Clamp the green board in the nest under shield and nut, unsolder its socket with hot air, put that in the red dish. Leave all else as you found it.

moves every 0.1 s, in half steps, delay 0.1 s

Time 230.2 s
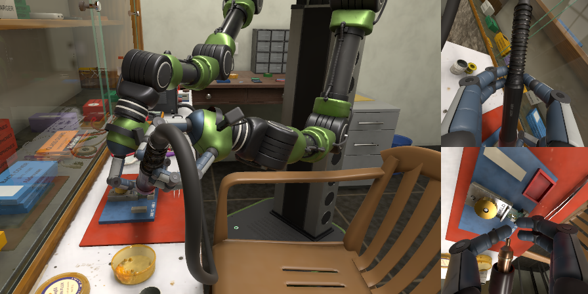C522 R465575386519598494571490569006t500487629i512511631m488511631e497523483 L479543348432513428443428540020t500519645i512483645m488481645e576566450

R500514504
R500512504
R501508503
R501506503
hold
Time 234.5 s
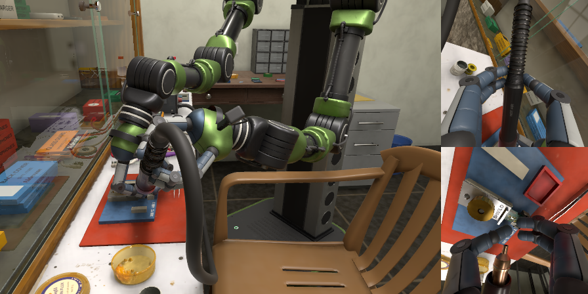C522 R467578386518598493570493571006t500488630i512511630m488511630e498525484 L479542347432513428443428540020t500519645i512483645m488481645e576565450

Rm500500501
hold
Ri500500501
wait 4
Ri500501502
Rt500504500i500497501m500495500
Rt500505500i500496501
Rt500505500i500495500m500494499
Rt500501500i500499500m500499499
R501498503t500502499i500498500m500498499
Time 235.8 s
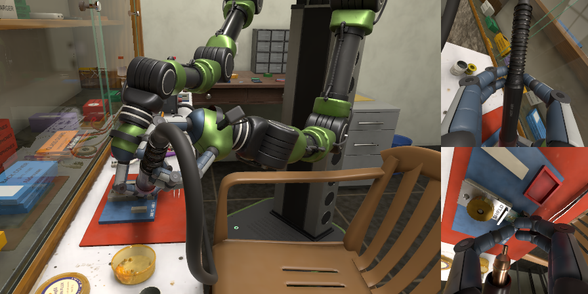C522 R467578386518598493570493571000t500492630i512507630m488507631e498525484 L479542347432513428443428540020t500519645i512483645m488481645e576565450

Rt500502498i500498499m500498499
hold
Rt500502498
hold
hold
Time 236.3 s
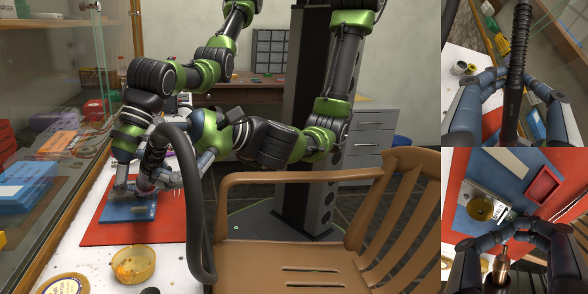C522 R467578386518598493570493571000t500493629i512506630m488505630e498525484 L479542347432513428443428540020t500519645i512483645m488481645e576565450

Rt500502499
hold
hold
hold
hold
